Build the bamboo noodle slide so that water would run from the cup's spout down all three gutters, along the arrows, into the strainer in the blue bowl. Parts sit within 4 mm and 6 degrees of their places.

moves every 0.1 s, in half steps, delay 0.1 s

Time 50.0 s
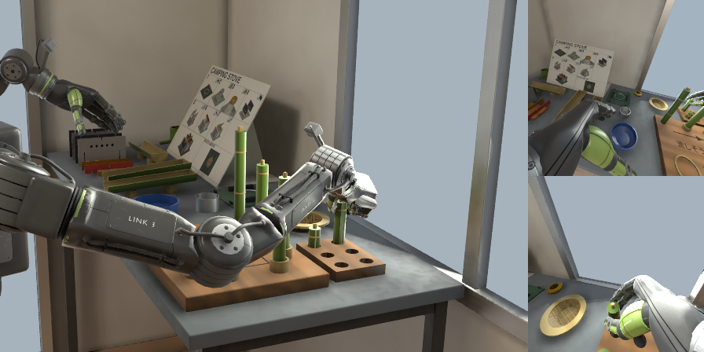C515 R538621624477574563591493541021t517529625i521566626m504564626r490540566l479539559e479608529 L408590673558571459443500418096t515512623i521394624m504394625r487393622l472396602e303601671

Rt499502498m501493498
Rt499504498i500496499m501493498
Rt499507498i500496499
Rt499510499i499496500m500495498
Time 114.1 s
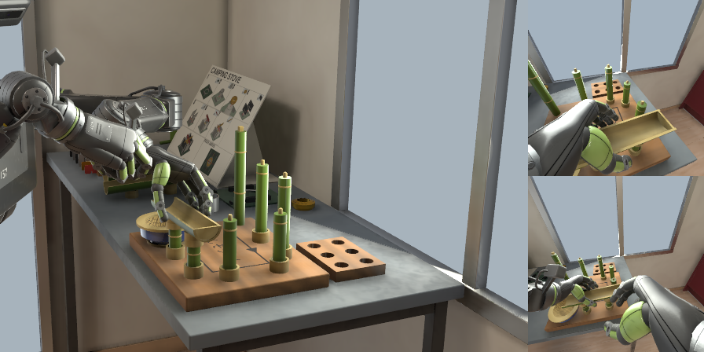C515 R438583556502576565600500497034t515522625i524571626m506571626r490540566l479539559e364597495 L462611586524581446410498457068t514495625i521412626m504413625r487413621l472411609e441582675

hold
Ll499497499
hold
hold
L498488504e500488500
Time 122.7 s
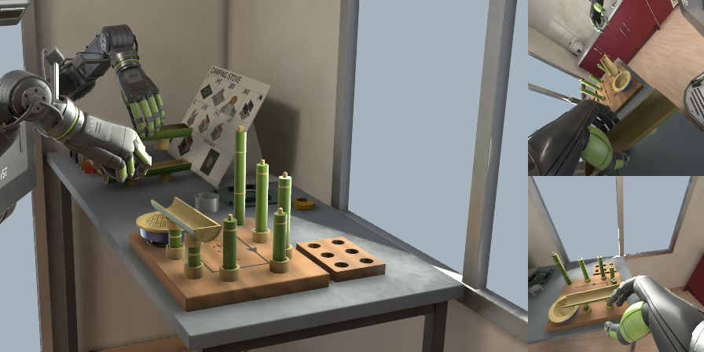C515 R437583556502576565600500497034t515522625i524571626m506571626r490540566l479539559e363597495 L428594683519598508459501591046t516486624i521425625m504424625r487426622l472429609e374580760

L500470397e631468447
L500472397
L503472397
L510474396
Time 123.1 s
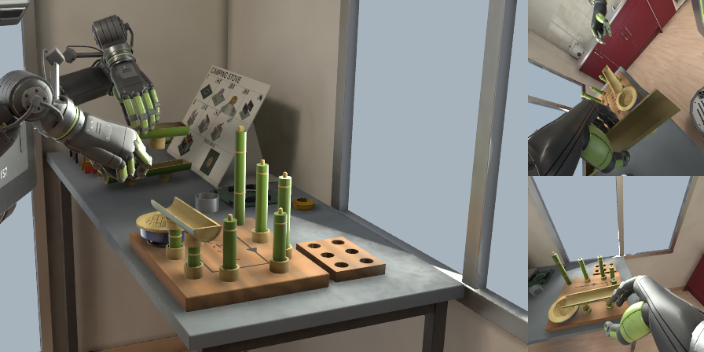C515 R438583556502576565600500497034t515522625i524571626m506571626r490540566l479539559e363597495 L428587660519598508459501591046t515486624i521425625m504424626r487426622l472429609e403573749

L525478397
L538484404
L553490412
L564494418e545486424
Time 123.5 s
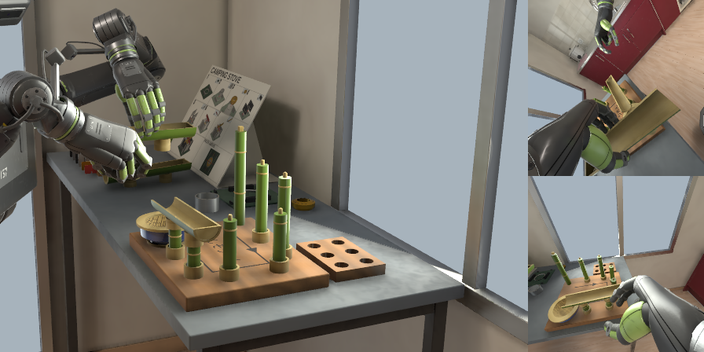C515 R438583556502576565600500497034t515522625i524571626m506571626r490540566l479539559e363597495 L435583637518598508459500591046t515486624i521425625m504424626r487426622l472429609e424565728

L572498424e538494430
L578498428497502497500e533500432
L580500428e529502430
L580500428e525502428
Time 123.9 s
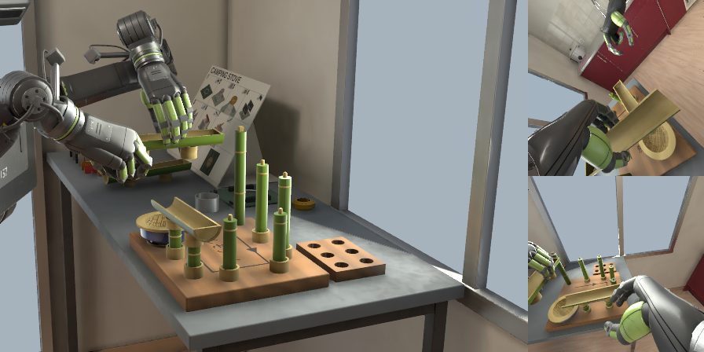C515 R438583556502576565600500497034t515522625i524571626m506571626r490540566l479539559e363597495 L451583620518598507460501591046t515486624i521425625m504424626r487426622l472429609e433563711

L579498429497500500500e521500426
L579498429t501488499r500501500
L579498429
L579498429
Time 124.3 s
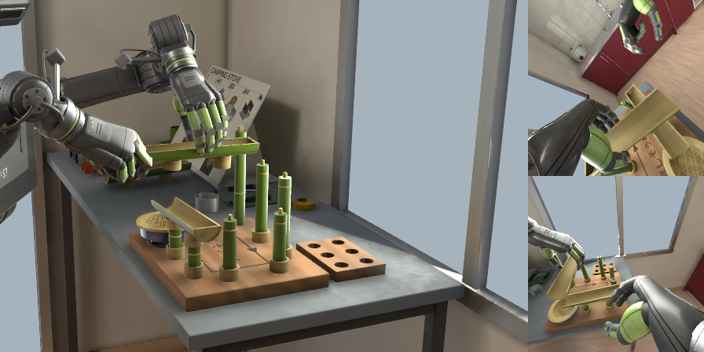C515 R438583556502576565600500497034t515522625i524571626m506571626r490540566l479539559e363597495 L468583603517598506460501591046t515486624i521425625m504424626r487427622l472429609e438562694

L579498429
L579498429497502497500
L571500436e484488402
L564504445e474478403
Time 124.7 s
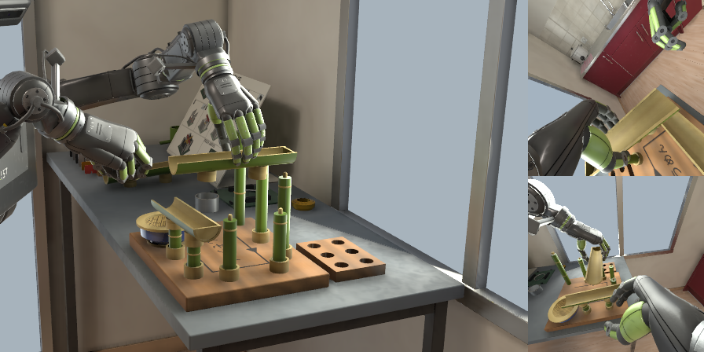C515 R438583556502576565600500497034t515522625i524571626m506571626r490540566l479539559e363597495 L485584586517598506460501592046t515486624i521425625m504424626r487427622l472429609e438562672

L548512461e476488423
L534524476e484508448
L521528490e495514476
L508524501
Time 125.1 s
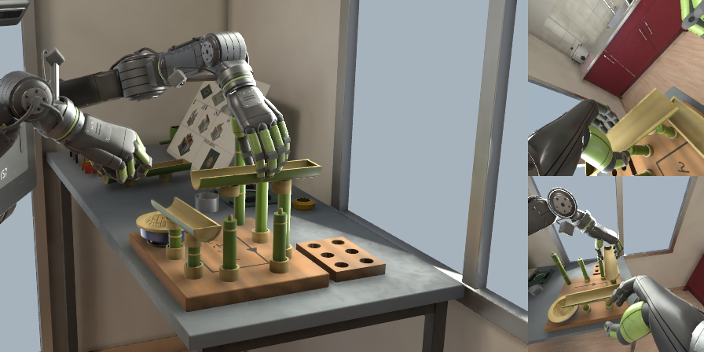C515 R438583555502576565600500497034t515522625i524571626m506571626r490540566l479539559e363597495 L495588578518598506460502592046t515486624i521425625m504424626r487427622l472429609e434560655

L501514504
L498506504
hold
L497498503
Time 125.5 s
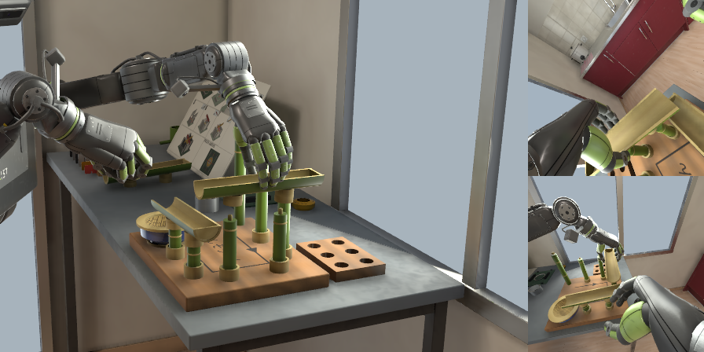C515 R438583556502576565600500497034t515522625i524571626m506571626r490540566l479539559e363597495 L495591578518598505460502592046t515486624i521425625m504424626r487427622l472429609e434562656

hold
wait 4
L494496505
hold
hold
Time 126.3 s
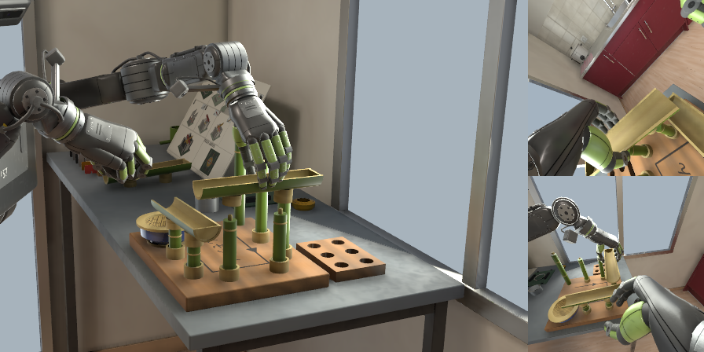C515 R438583556502576565600500497034t515522625i524571626m506571626r490540566l479539559e363597495 L495591578518598505460502592046t515486624i521425625m504424626r487427622l472429609e435562657

hold
L496504501500498497500
L493510498500498494500
L492512497502498493500
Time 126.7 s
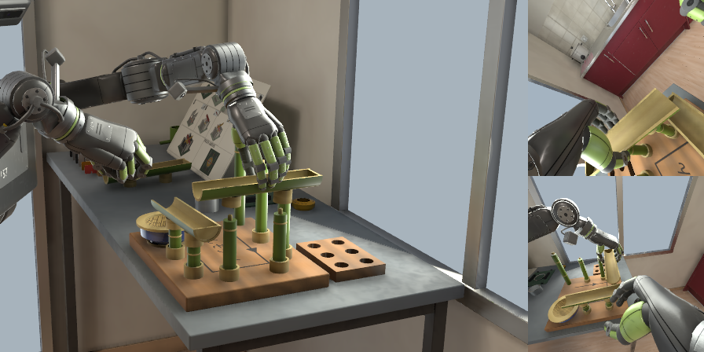C515 R438583556502576565600500497034t515522625i524571626m506571626r490540566l479539559e363597495 L495592578520598506460503591046t515486624i521425625m504424626r487427622l472429609e435562657

L493510498502498493500
L494512500
L496512501
L497512503
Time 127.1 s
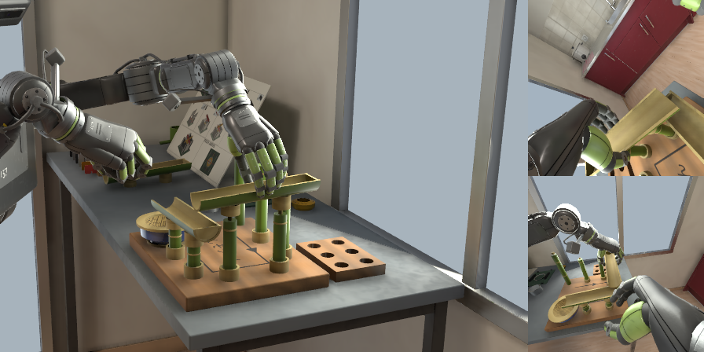C515 R438583556502576565600500497034t515522625i524571626m506571626r490540566l479539559e363597495 L494595577523597507459503591046t515486624i521425625m504424626r487427622l472429609e436563659

L497510503
L498510501
L498510501
L497506503
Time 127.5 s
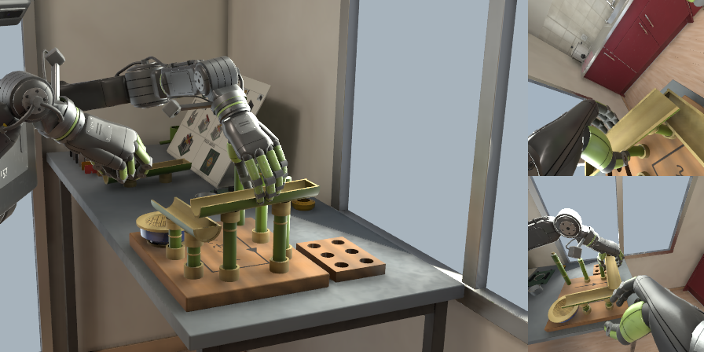C515 R438583556502576565600500497034t515522625i524571626m506571626r490540566l479539559e363597495 L494598577523597507459504591046t515486624i521425625m504424626r487427622l472429609e436565660

L498506504t501488499i501506500m499505499r500502500
hold
hold
hold
Lt501491499i500504499m500504499
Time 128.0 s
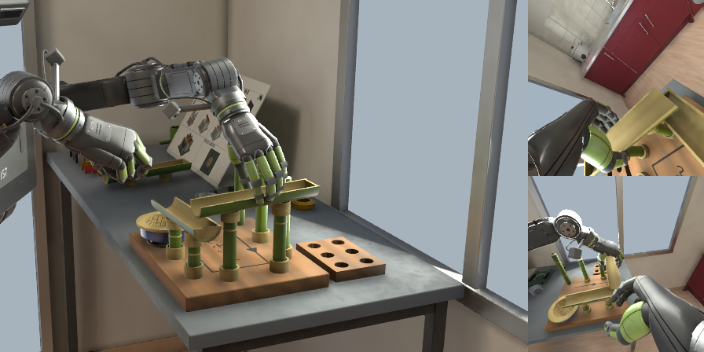C515 R438583556502576565600500497034t515522625i524571626m506571626r490540566l479539559e363597495 L494598577524597507459504591045t515486624i522426626m503425625r487427621l472429609e437565660

Lt500497500i500501500m500501500r500501500
Lt500501500i500499500m500499500r500499500l500499500
Lt500503500i500497500m500496500r500496500l500496500
Lt500505500i500495500m500494500r500494500l500494500
Lt500514500i500484500m500486500r501484500l500483500
Lt500509500i499486500l501485500
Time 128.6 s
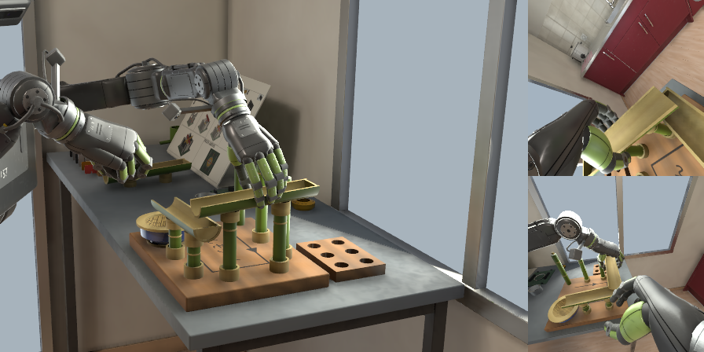C515 R438583556502576565600500497034t515522625i524571626m506571626r490540566l479539559e363597495 L494599577523597507459503591054t515490625i522422626m503420626r487422621l472424610e437566660

Lt500504500i499491499m501492500r500490500
Lr500498500l500496499
hold
L498494501l499497499
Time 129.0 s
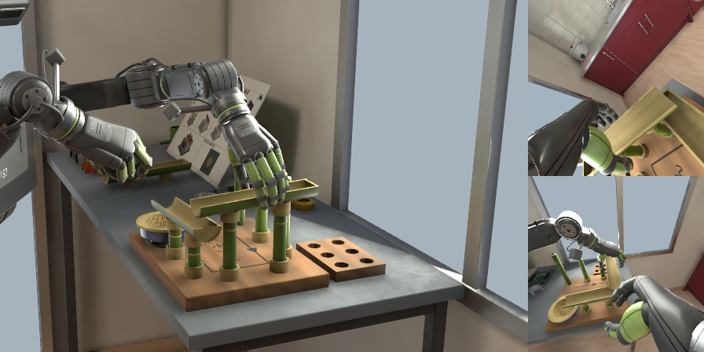C515 R438583556502576565600500497034t515522625i524571626m506571626r490540566l479539559e363597495 L494599577523597507459503591071t515496625i521410625m504410626r487410622l473410609e437566660

L498476501
L497456503
L494436511
L490428525500500503500
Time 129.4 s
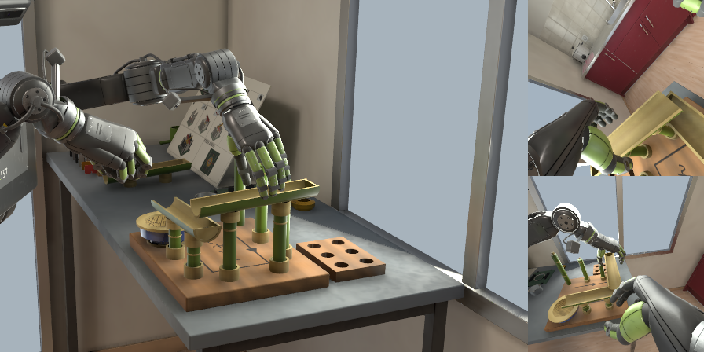C515 R438583556502576565600500497034t515522625i524571626m506571626r490540566l479539559e363597495 L494593577523597507459503591071t515496625i521410625m504410626r487410622l472408608e436564659

L479448558498498504500e503462558
L464476590497498505500e513472610
L460492606498498507500e511490623
L458496608498498507500e504498615
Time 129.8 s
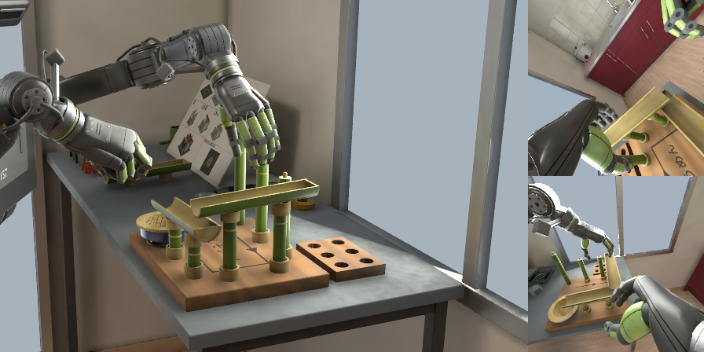C515 R438583556502576565600500497034t515522625i524571626m506571626r490540566l479539559e363597495 L488584591520598506458503591071t515496625i521410625m504410626r487410622l472408608e436557672

L456496602497500508500e496504609
Re504506502 L456496602498500510500e488506603
L456498602499498508500e480508599
L457496603498498507500e474514599
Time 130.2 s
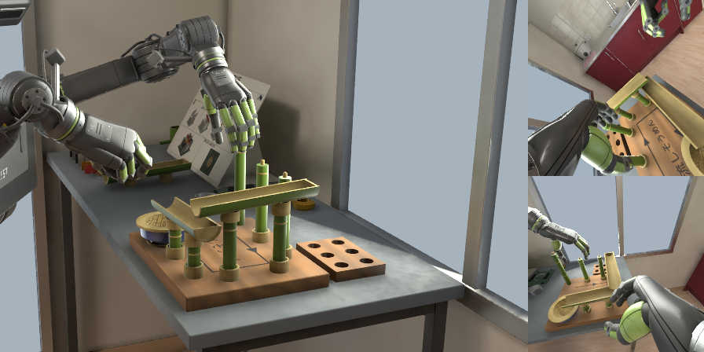C515 R438583556502576565600500497034t515522625i524571626m506571626r490540566l479539559e363597495 L479583613515599504457503590071t515496625i521410625m504410626r487410622l472408608e435557698

L457494603497500508500e469514593
L457496603498500510500e462516591
L459496602498500510500e458518583
L459498602499498508500e452520582
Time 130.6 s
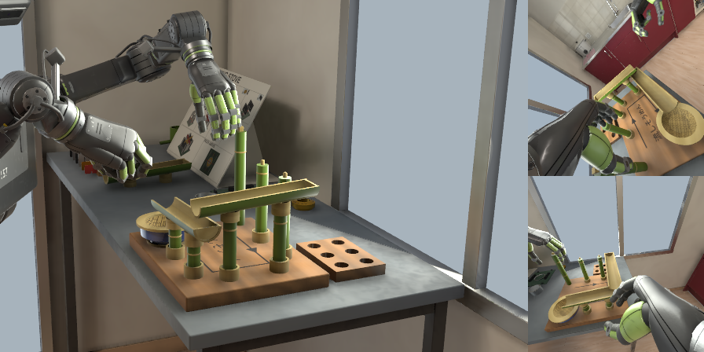C515 R438583556502576565600500497034t515522625i524571626m506571626r490540566l479539559e364597495 L470582635510599502456503590071t515496625i521410625m504410626r487410622l472408608e428560719

L457500603498498507500e445520580
L457502603497500508500
L459508602497500508500
L460518601498500507500
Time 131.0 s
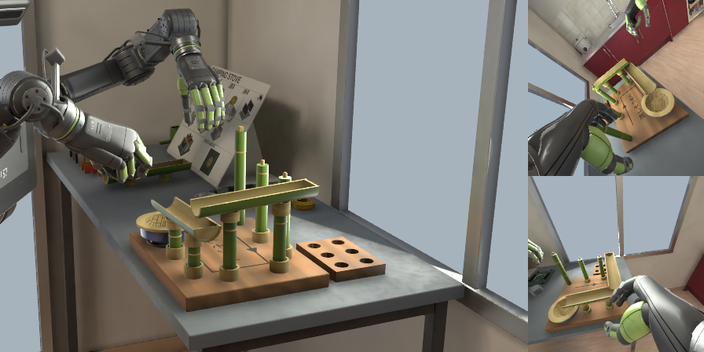C515 R438583556502576565600500497034t515522625i524571626m506571626r490540566l479539559e364597495 L460583658505600500456502590071t515496625i521410625m504410626r487410622l472408608e416565737

L460526598499498508500
L460530595498498510500
L460534595497500508500
L462538594498500507500
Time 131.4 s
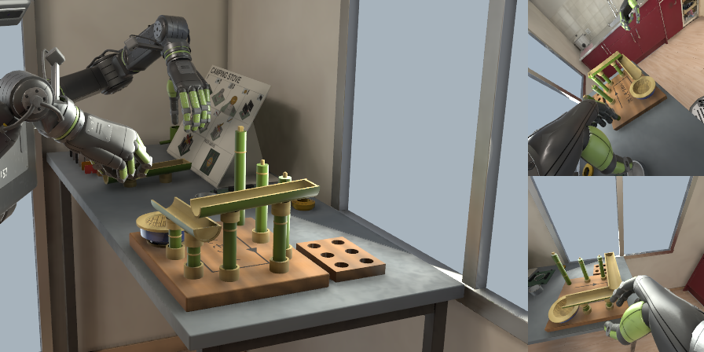C515 R438583556502576565600500497034t515522625i524571626m506571626r490540566l479539559e364597495 L451589679500600498454502589071t515496625i521410625m504410626r487410622l472408608e400573751

L462538594498500507500
L461538592498500507500
L462538591498498507500
L464540592498498507500
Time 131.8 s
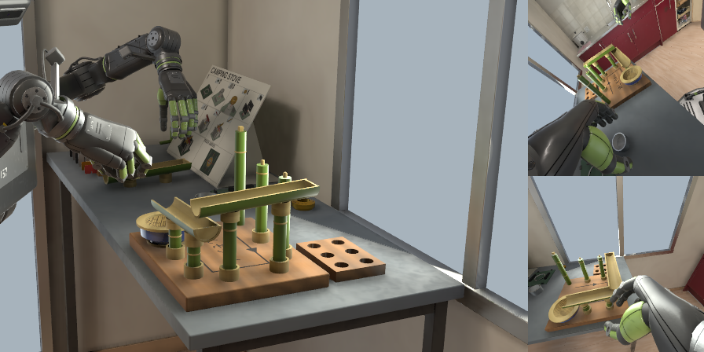C515 R438583556502576565600500497034t515522625i524571626m506571626r490540566l479539559e364597495 L443598700495600496454501589071t515496625i521410625m504410626r487410622l472408608e381579759

L464540592498500507500
L462538594498500507500
Re500502500 L464538592498498507500e440512501
L465538591498498507500
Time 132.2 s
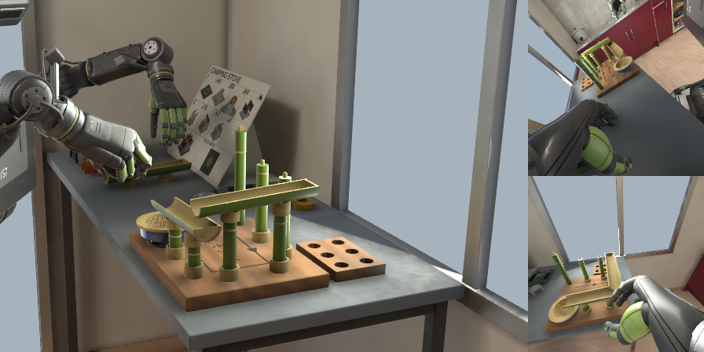C515 R437583556502576565600500497034t515522625i524571626m506571626r490540566l479539559e364597495 L434606720491599494453501588071t515496625i521410625m504410626r487410622l472408608e363581761

L468536586497500505500
L469532577498500507500
L474528565
L481522551500500503500
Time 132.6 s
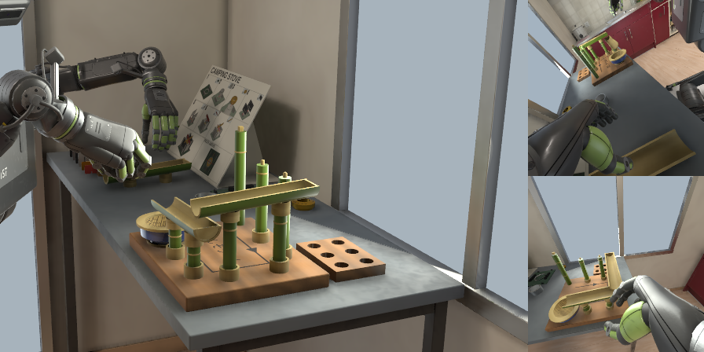C515 R437583556502576565600500497034t515522625i524571626m506571626r490540566l479539559e364597495 L426614738486599492452501588071t515496625i521410625m504410626r487410622l472408608e354583761

L486514536500500503500
L491508523
L496504511
L501502504
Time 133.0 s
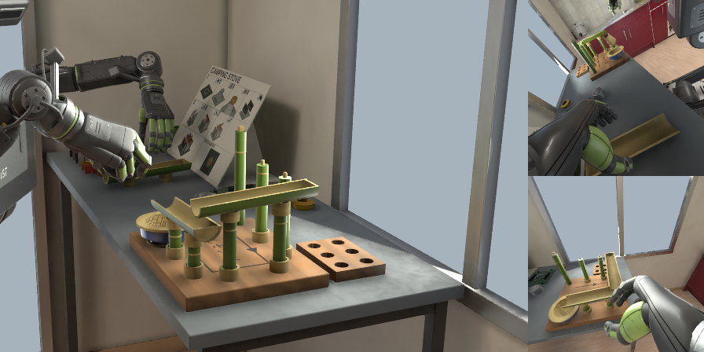C515 R437583556502576565600500497034t515522625i524571626m506571626r490540566l479539559e364597495 L423618746485599491452501588071t515496625i521410625m504410626r487410622l472408608e351583760

hold
L502498499
hold
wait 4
L505500496
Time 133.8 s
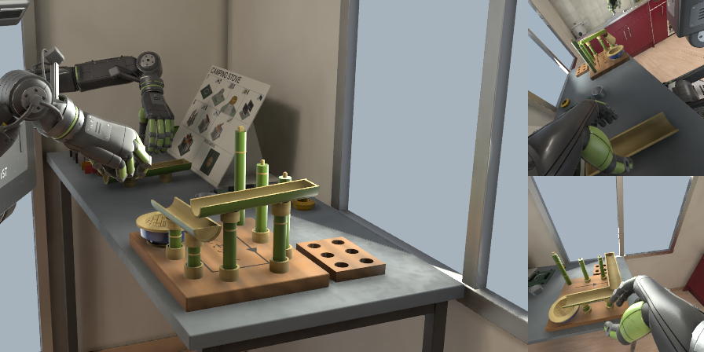C515 R437583556502576565600500497034t515522625i524571626m506571626r490540566l479539559e364597495 L423618746485599492452500588071t515496625i521410625m504410626r487410622l472408608e351583760

hold
hold
hold
L500520497500498503500
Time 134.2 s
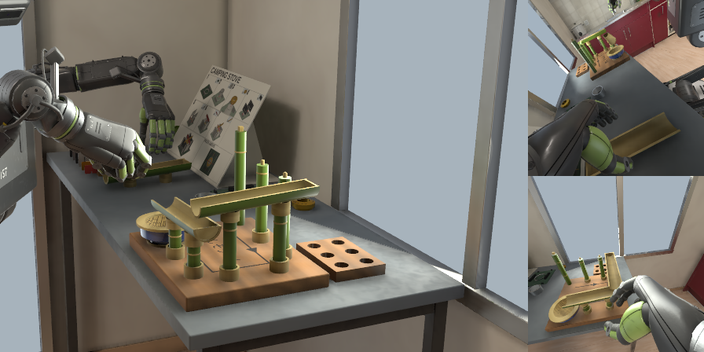C515 R437583556502576565600500497034t515522625i524571626m506571626r490540566l479539559e364597495 L424618746485599492452500588071t515496625i521410625m504410626r487410622l472408608e351583760

L500540497
L500550497
L499548498
L500538500e497508497
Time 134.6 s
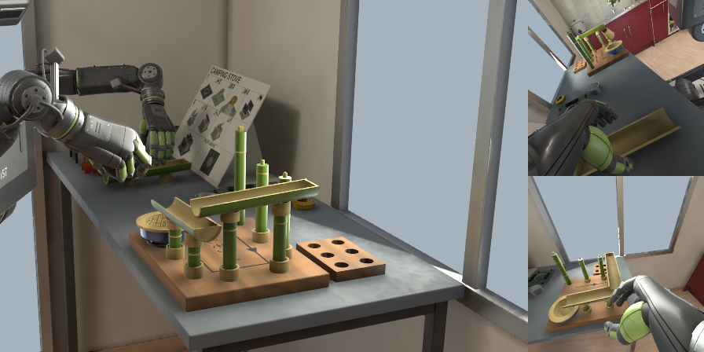C515 R437583556502576565600500497034t515522625i524571626m506571626r490540566l479539559e364597495 L424627745484598491452500588071t515496625i521410625m504410626r487410622l472408608e351583760

L502526499
L502512499
hold
hold
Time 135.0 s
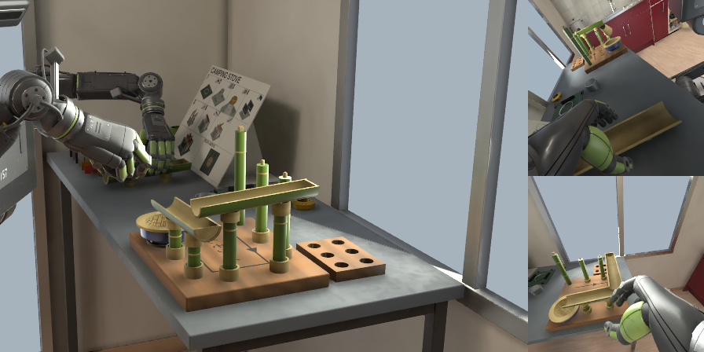C515 R437583556502576565600500497034t515522625i524571626m506571626r490540566l479539559e364597495 L424632746484598491452500588071t515496625i521410625m504410626r487410622l472408608e350584760

hold
Lt500490500i500512500m500512500r500512500l500514501
hold
Lt500490500i500512500m500512500r500512500l500512500
Lt500491500i500505500l500503500
Lt500501500i500505500m500506500r500505500l500503500
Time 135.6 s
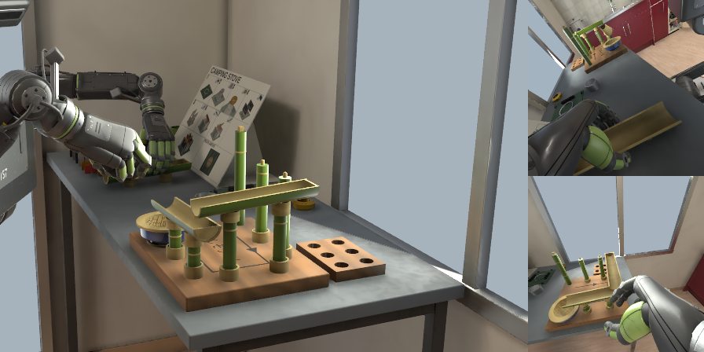C515 R437583556502576565600500497034t515522625i524571626m506571626r490540566l479539559e364597495 L424632746484598491452500588051t515487625i521421625m504421626r487422622l472422609e350584760

Lt500499500i500501500m500501500r500502500l500503500
Lt500494499i500503500m500501499
Lt500487498i500504499m500500499r500501500
Lm500501499
